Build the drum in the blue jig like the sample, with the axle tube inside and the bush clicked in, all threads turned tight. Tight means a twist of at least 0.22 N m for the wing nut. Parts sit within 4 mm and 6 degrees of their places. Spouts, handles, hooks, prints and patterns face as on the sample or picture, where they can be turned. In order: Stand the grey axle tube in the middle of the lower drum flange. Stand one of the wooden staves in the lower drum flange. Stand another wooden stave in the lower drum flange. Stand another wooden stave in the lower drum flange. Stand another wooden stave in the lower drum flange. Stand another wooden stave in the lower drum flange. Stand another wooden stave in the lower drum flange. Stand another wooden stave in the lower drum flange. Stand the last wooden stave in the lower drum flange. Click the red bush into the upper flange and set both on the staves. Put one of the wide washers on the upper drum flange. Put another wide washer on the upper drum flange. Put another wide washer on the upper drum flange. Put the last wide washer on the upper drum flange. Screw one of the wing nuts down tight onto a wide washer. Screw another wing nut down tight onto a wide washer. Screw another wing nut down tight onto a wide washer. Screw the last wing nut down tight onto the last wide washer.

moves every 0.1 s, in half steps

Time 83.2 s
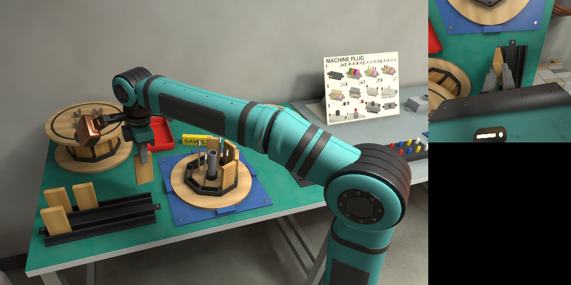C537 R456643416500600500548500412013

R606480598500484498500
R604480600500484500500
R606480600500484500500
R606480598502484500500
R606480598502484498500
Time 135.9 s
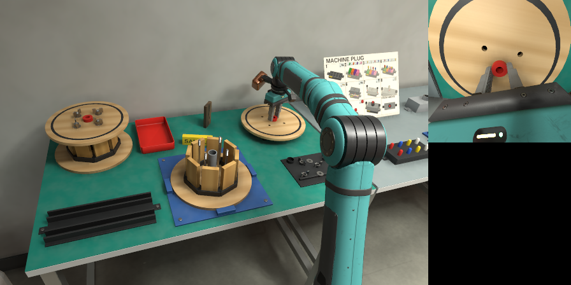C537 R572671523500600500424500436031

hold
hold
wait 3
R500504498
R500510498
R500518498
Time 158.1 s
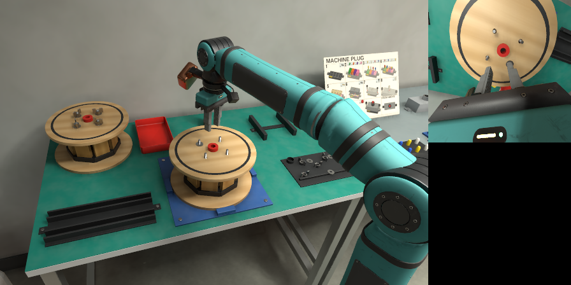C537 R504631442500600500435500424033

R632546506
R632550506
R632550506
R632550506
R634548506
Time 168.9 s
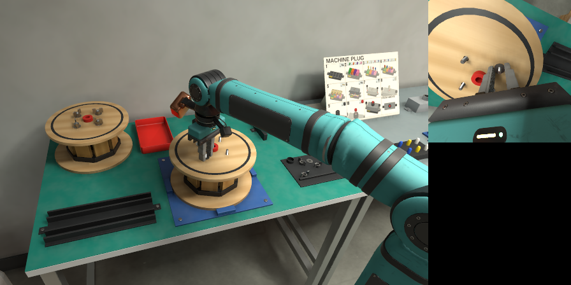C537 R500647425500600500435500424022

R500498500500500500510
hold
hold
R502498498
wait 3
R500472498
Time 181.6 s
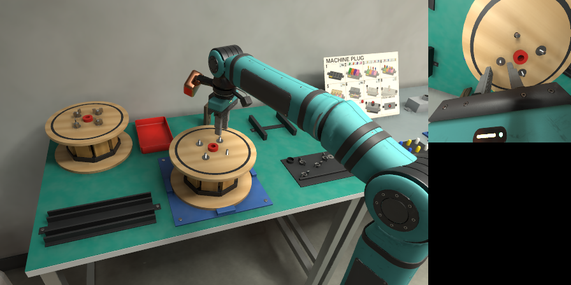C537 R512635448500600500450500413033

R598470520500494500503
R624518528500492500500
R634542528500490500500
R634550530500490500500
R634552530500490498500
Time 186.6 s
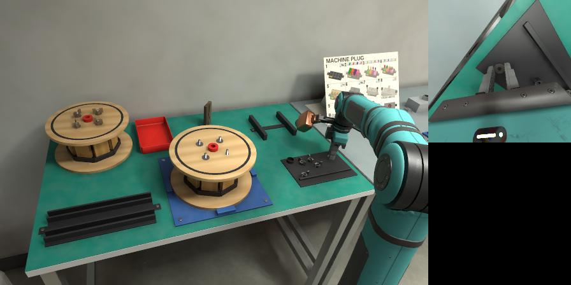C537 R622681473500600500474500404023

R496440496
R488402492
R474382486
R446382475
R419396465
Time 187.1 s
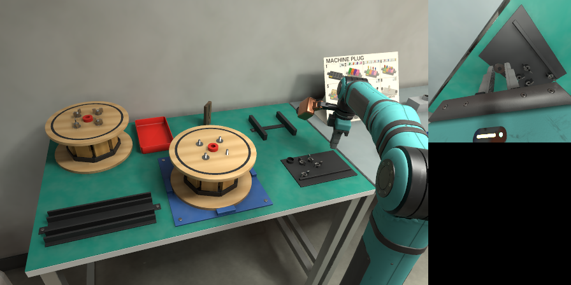C537 R619664472500600500474500404023

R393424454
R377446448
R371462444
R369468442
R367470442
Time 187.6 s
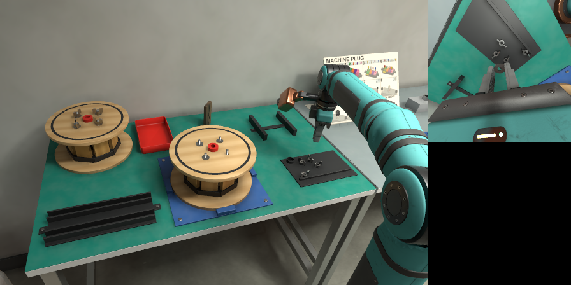C537 R595653462501600500474500404023

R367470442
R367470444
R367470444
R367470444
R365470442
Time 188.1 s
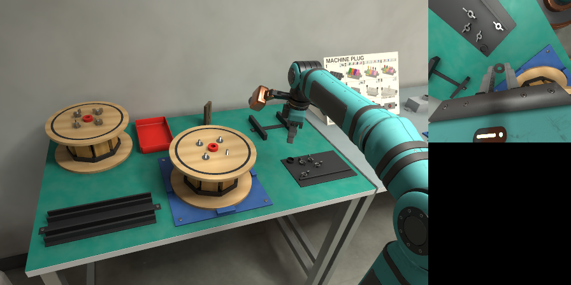C537 R568647451501600500474500404023

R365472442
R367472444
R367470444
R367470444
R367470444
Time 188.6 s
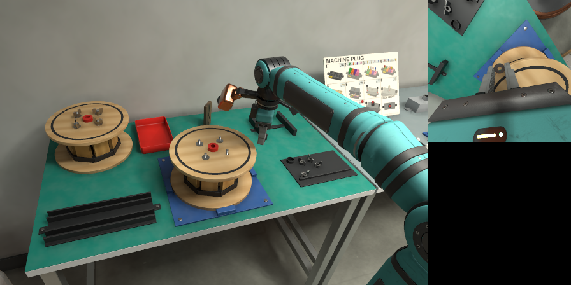C537 R544642442501600500474500404023

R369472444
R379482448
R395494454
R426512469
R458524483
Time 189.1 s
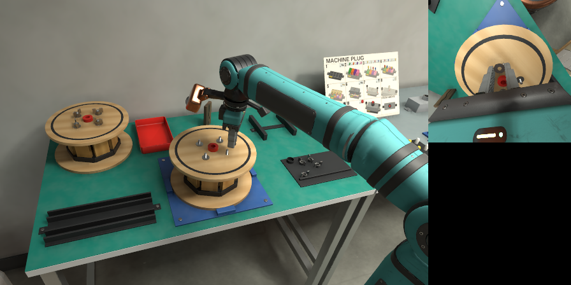C537 R518639431501600500474500404023

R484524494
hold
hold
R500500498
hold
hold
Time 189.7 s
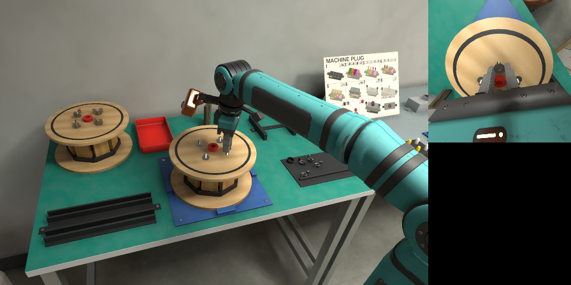C537 R516642430500600500474500404023

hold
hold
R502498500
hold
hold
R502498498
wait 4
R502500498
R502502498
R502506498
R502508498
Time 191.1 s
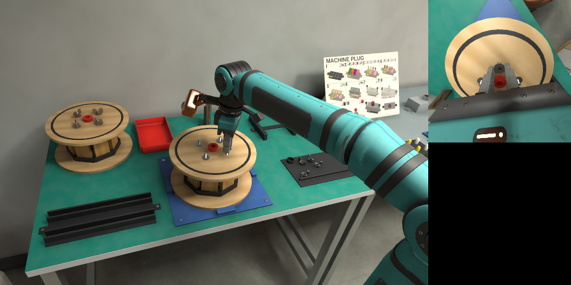C537 R516643430500600500474500404023

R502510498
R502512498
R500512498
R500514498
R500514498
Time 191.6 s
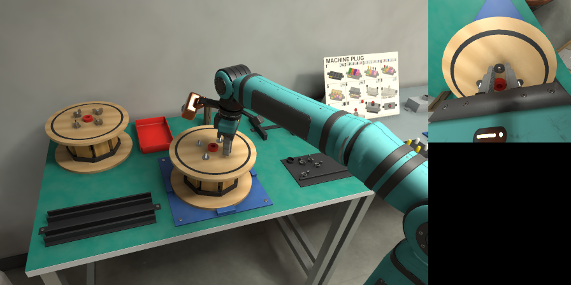C537 R516645430500600500474500404023

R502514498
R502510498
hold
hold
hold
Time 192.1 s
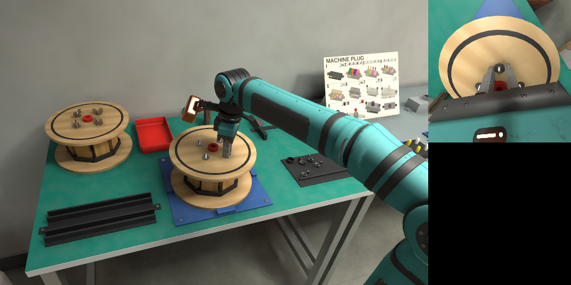C537 R516647430500600500474500404023

R502498498500500500510
hold
hold
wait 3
R500470500
R504440500
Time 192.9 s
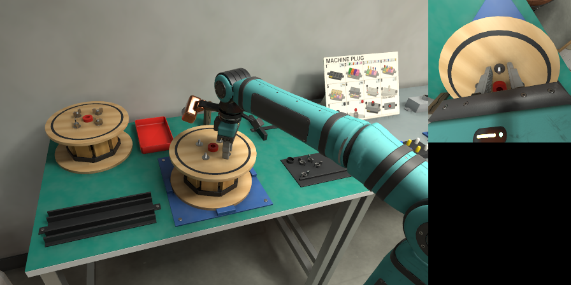C537 R516647430500600500474500404033

R524410506502506500500
R550404513500512500500
R584438523500522500500
R608484532500530500515
R623528538500534500500
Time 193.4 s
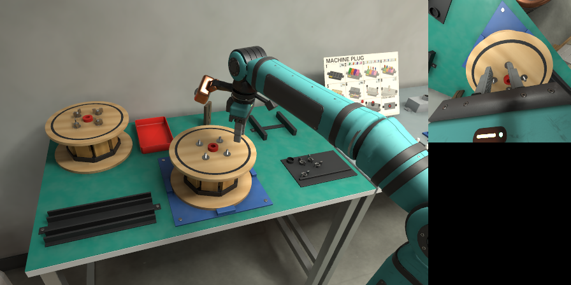C537 R527633434500600500464500407033

R627550538500534500500
R627562538500534498500
R627564538502534498500
R627564538502534498500
R629564538502534498500
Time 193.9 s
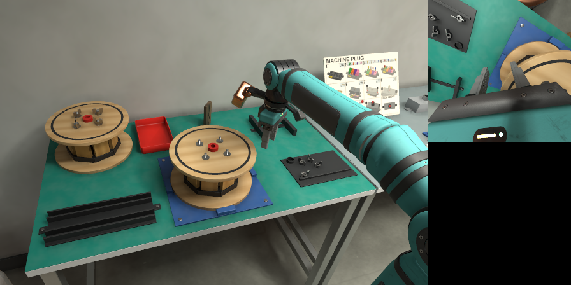C537 R552645442499600500443499418048

R629564536500534498500
R627566538500534498500
R627566538500534498500
R627566538502534498500
R629564538502534498500
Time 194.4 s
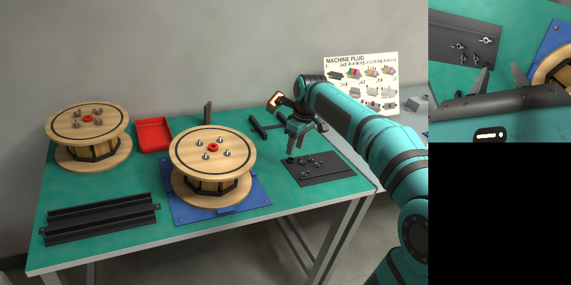C537 R578658450499600500425499434048

R627564536502534498500
R617558534500530498500
R604554530500528498500
R582542523500522498500
R560530517500516498500
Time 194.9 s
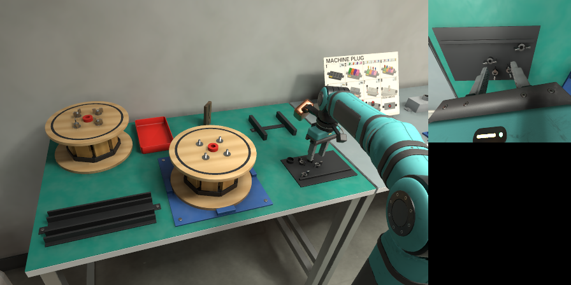C537 R601669457499600500412499452048

R536518509
hold
hold
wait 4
R498496498
hold
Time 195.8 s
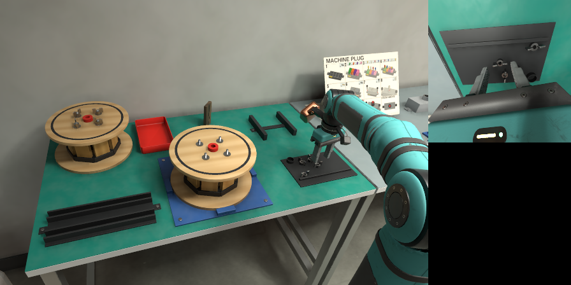C537 R605672458500600500411500455048

hold
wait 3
R500514496502504500495
R498530496502506500500
R498538496500508500500
R498536498500508500500
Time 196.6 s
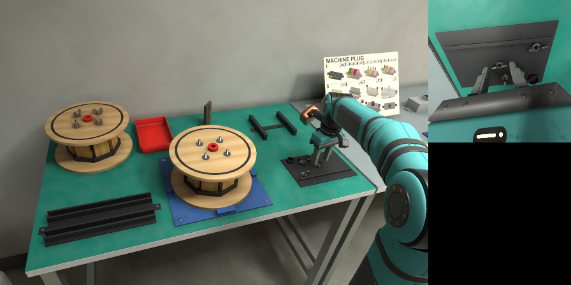C537 R605675458500600500410500457043

hold
R500510498
hold
hold
hold
R500498498500500500460
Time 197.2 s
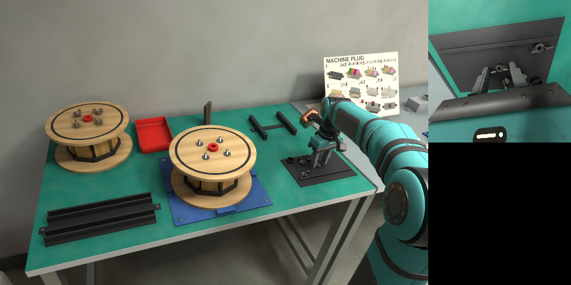C537 R605679458500600500409500459043

R500498498500500500460
R500498498500500500465
hold
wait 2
R500470496
R498440496
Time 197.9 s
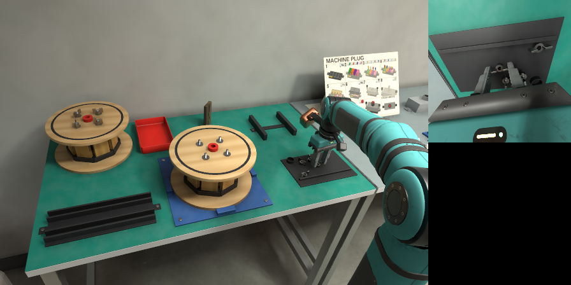C537 R605677458500600500409500459035

R490400496
R478378494
R454372491
R430380487500498500500
R402402482
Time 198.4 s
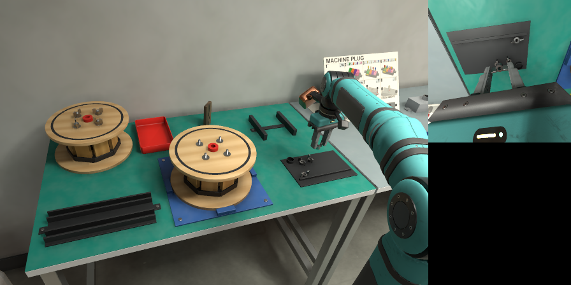C537 R597654457500600500409500459035

R382426480
R368448478
R360464478500498502500
R358472476
R356476476500498502500
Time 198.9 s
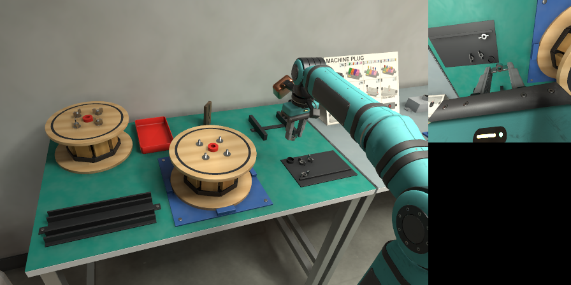C537 R571645453501600500409501458035

R356476476
R354478476500498502500
R356478476
R356478476500498502500
R356476476500498502500
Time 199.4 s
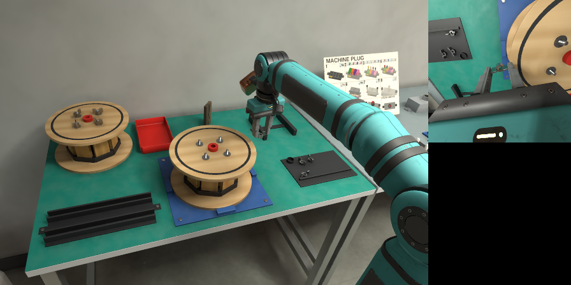C537 R542640449501600500410501457035

R356476476
R354478478500498502500
R356478478
R356478478500498502500
R358480478
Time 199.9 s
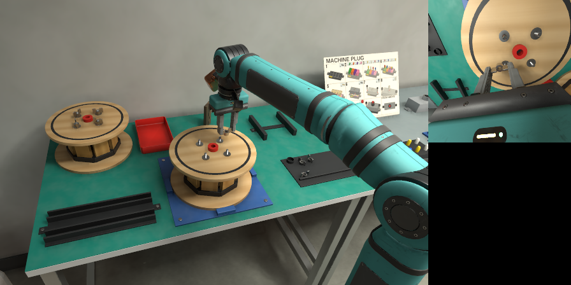C537 R513636444500600500410501455035

R368488478
R386500482500498500500
R422516487
R456526493
R484524496
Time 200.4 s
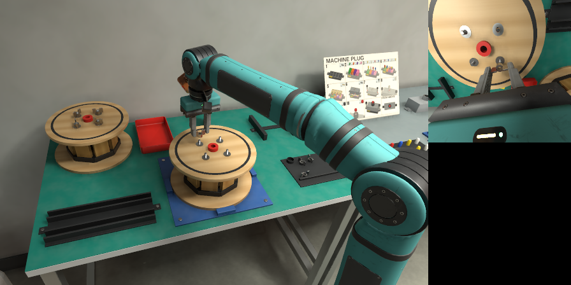C537 R494638442501600500411501454035

hold
R500504498500500502500
hold
hold
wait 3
R504498500
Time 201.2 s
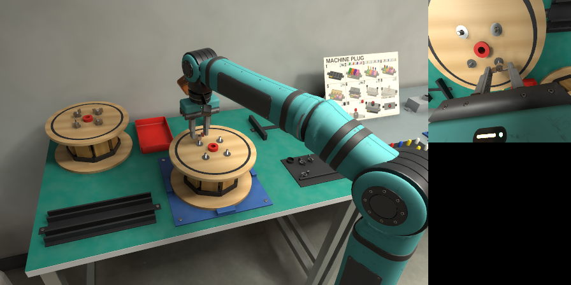C537 R494639442500600500411500454035

hold
hold
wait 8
R500500498
R500504498
R500508498
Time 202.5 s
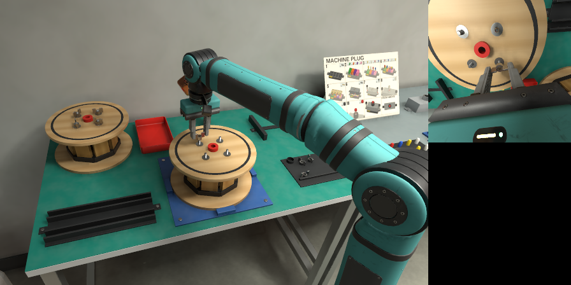C537 R494640442500600500411500455035

R502512498
R502512498
R502512498
R502512498
R500512500
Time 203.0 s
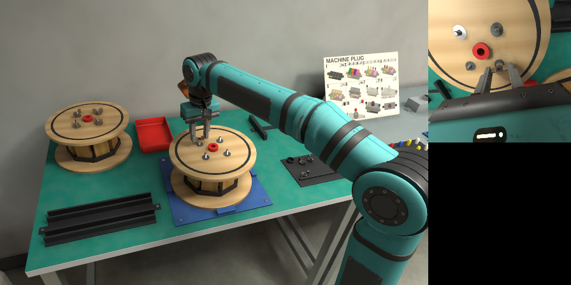C537 R494642442500600500411500454035

R500512500
R500510500
hold
R500498498
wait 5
R502498498500546500500
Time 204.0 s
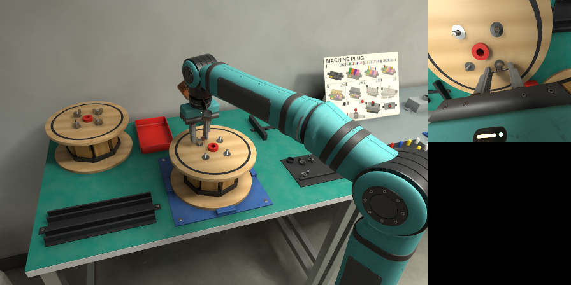C537 R494643442500600500411500455035

R502500498500592500500
R502500498500632500500
R502500498500644500500
R502500498500648500500
R502500498500640500500
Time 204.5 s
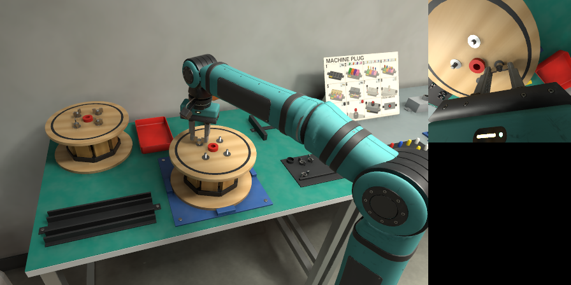C537 R494643442500600500405500532035

R502500498500602500500
hold
R502500498500520500500
hold
hold
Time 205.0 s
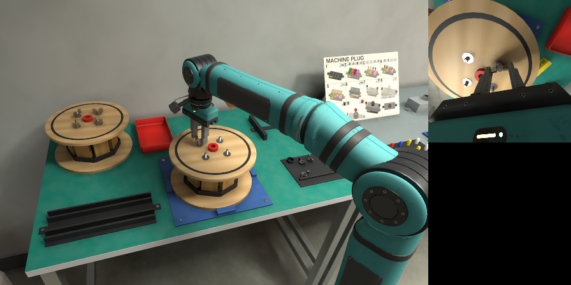C537 R494643442500600500429500570035

hold
R502500498500500500510
hold
hold
hold
R494494492
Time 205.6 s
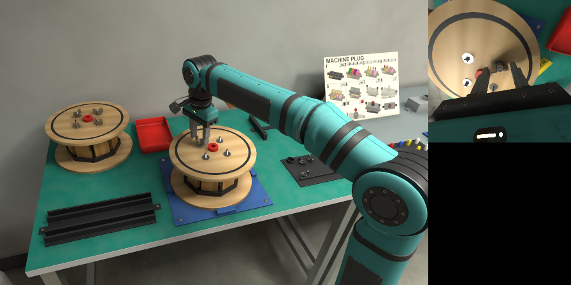C537 R494644442500600500429500571045

R484492480
R476492474
R480494476
R488496486
hold
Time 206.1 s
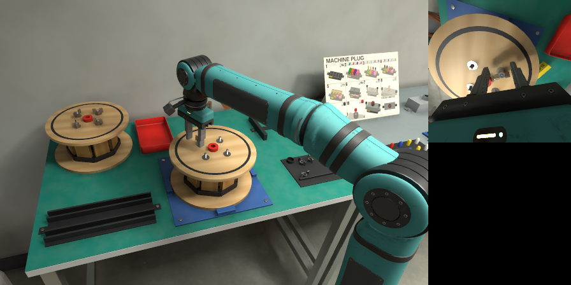C537 R491643438500600500429500571045

hold
R500496498500500500460
R500496498500500500460
R500498498500500500470
hold
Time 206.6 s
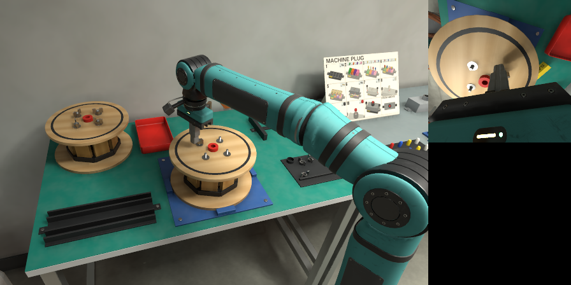C537 R490643438500600500429500571000

R502498498
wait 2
R494498514500496500500
R488498528500490500500
R493498542500486500500
R507498546500486500500
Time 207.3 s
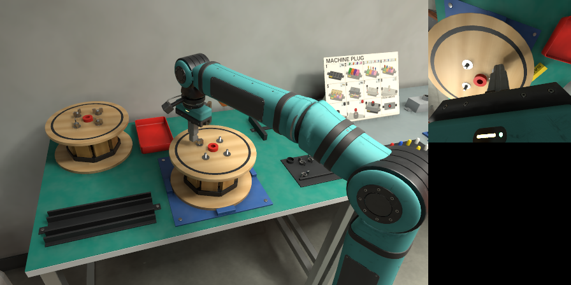C537 R489643441500600500427500568000

R527498538500486500500
R542496529500486500500
R550498509500486500500
R550498491502486500500
R542498471502486500500
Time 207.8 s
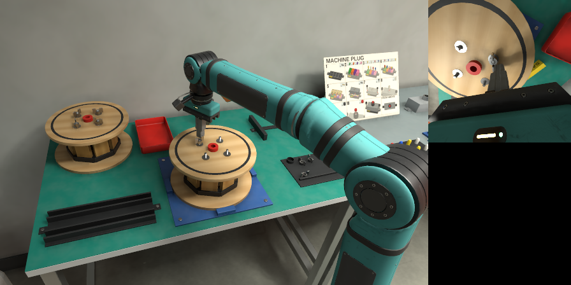C537 R495643447500600499421500561000

R531496458502486500500
R511498450500486500500
R491498450500486500500
R473498460498486500500
R458498471500486500500
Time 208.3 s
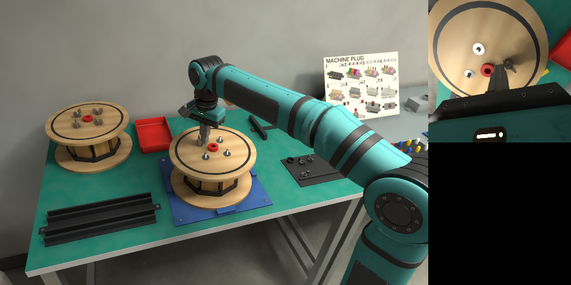C537 R498643438500600500414500552000

R452498491500486500500
R452498509500486500500
R464498527500486500500
R475498542500484500500
R497498546500486502500
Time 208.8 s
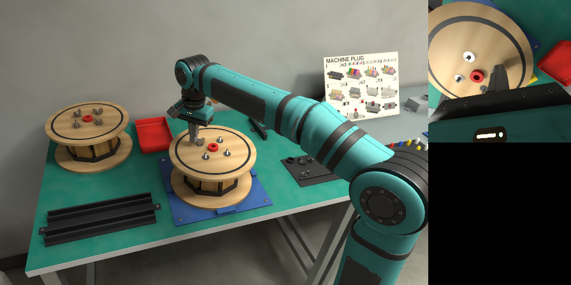C537 R489643440501600500410500543000

R515498546500486502500
R533498537500486502500
R546496523500486500500
R550496503502486500500
R548496483502486500500
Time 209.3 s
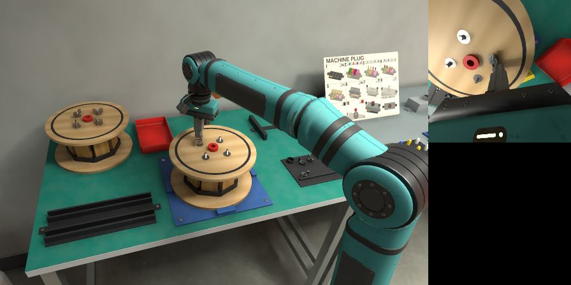C537 R494643447500600499406500534000

R539496467502486500500
R525498454500486500500
R503498450500486498500
R485498452500486498500
R467498463500486500500
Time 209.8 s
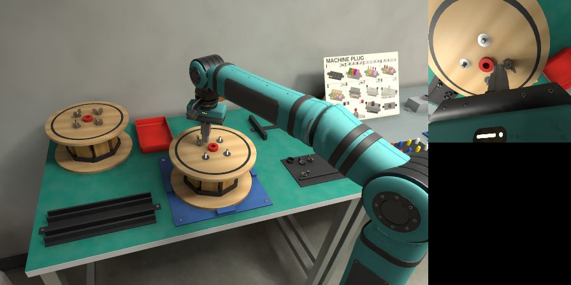C537 R498643439500600500403500524000

R456498479500486500500
R452498499500486500500
R454498515500486500500
R467498533500486500500
R483498544500484502500
